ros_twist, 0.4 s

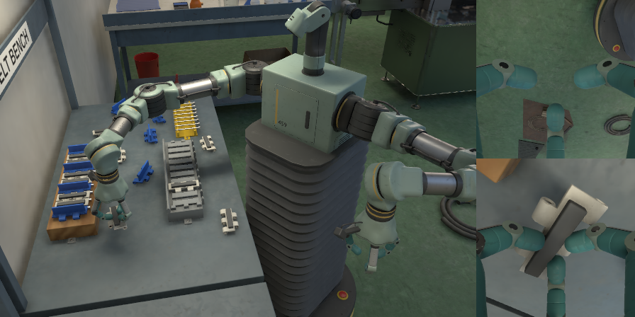R 632 -248 67, 1 0 -100, -91 42 -1, 20, tips 0 -20 132, 15 9 131, -15 9 131. L 361 420 170, 0 0 -100, 0 -100 0, 38, tips 0 27 133, 23 -13 132, -23 -14 132. Base. Camera 1052 660 942, -59 -56 -58, -69 73 -1

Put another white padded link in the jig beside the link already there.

right_twist: {linear: {x: -0.228, y: 0.045, z: 0.036}, angular: {x: 0.00, y: 0.00, z: 1.37}}
right_gripper: {position: 0.005}
right_thumb: {thumb_x: 0.000, thumb_y: 0.000, thumb_z: 0.000}
right_index: {index_x: 0.000, index_y: 0.000, index_z: 0.000}
right_middle: {middle_x: 0.000, middle_y: 0.000, middle_z: 0.000}
left_twist: {linear: {x: -0.001, y: -0.001, z: 0.001}, angular: {x: 0.00, y: 0.00, z: 0.00}}
left_gripper: {position: 0.038}
left_thumb: {thumb_x: 0.000, thumb_y: 0.000, thumb_z: 0.000}
left_index: {index_x: 0.000, index_y: 0.000, index_z: 0.000}
left_middle: {middle_x: 0.000, middle_y: 0.000, middle_z: 0.000}
cmd_vel: {linear: {x: 0.000, y: 0.000}, angular: {z: 0.000}}
